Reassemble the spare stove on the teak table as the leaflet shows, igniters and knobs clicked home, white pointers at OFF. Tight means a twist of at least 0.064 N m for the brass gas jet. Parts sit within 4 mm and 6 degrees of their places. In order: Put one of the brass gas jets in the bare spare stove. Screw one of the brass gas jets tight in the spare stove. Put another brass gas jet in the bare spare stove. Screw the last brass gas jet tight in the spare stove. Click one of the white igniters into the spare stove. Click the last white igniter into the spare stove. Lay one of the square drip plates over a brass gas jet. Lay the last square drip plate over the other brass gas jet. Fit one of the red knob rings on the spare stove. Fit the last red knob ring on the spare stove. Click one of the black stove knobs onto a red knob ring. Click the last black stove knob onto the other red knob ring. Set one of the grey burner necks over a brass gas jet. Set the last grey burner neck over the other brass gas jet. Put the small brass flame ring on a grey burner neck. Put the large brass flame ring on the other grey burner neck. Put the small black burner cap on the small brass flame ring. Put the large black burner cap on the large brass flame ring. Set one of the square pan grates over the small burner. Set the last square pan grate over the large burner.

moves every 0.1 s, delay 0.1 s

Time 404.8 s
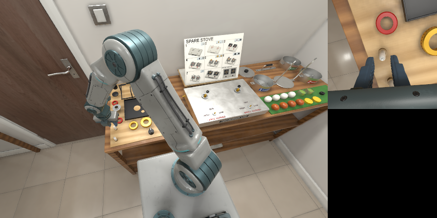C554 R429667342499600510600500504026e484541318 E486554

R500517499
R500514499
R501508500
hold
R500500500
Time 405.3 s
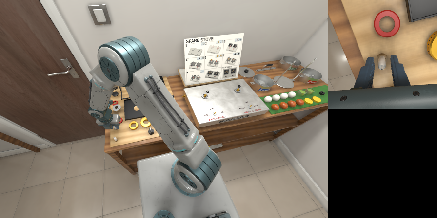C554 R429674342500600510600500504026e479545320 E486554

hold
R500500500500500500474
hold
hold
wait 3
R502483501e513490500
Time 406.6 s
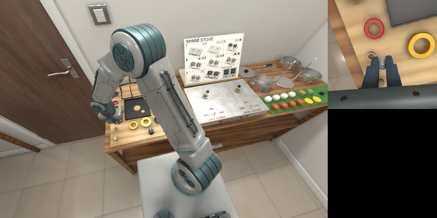C554 R437662345500599510600500504010e491537319 E486554

R553490520500500500500
R553490519
R553490519
R552490520
R552490520
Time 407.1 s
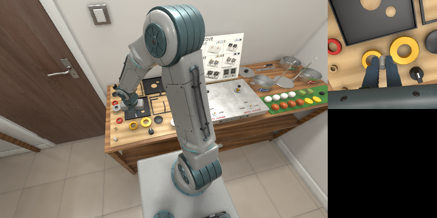C554 R465656355499600510600500504010e509529317 E486554

R553490519
R553490519
R553491520
R553492520
R553493520e526498497
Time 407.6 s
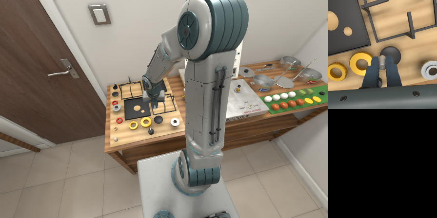C554 R492651365499600510600501504010e524525314 E486554

R553494520e526499499
R553495520501500499500e524501501
R553496520
R554497519
R554498519
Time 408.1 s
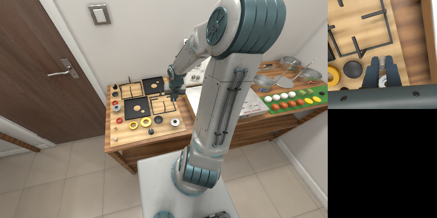C554 R520648376500599510600500504010e538524313 E486554

R553498520
R553497520
R553497520
R554497520
R554497520
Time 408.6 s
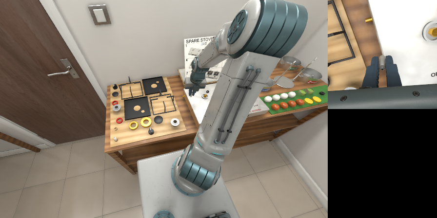C554 R548647386499599510600500504010e550528316 E486554

R554498519
R553498519
R553499520
R553500520e528519510
R554501520e529521511
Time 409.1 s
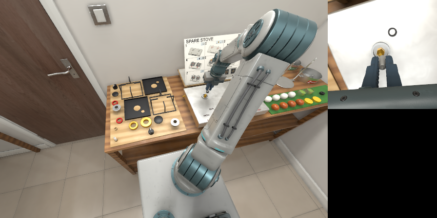C554 R576646396499599510600500504010e563535321 E486554

R554501519e528522511
R553501519e526524512
R553501520e525527513
R553501520e525530514
R553501520e524533515
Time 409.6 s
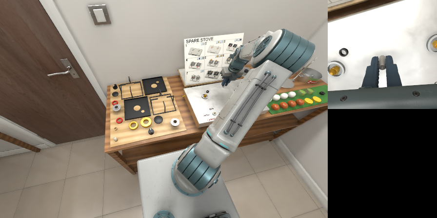C554 R604646406499600510600500504010e578547327 E486554

R553502519e523537516
R553502519e522542517
R549507518
R541512515
R525517509
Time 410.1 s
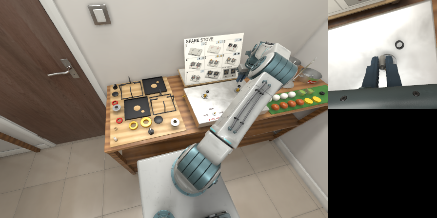C554 R631647416499600510600501504010e590568336 E486554

R510518504
R502512501
R500504501500500499500
hold
hold
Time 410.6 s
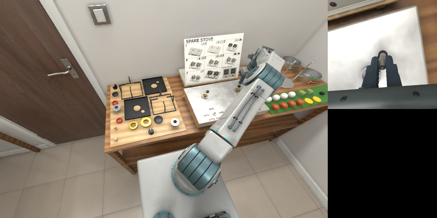C554 R638654419500599510600500504010e593578339 E486554

hold
hold
R500504500
R501508500499500500500
R501511500
R501509500
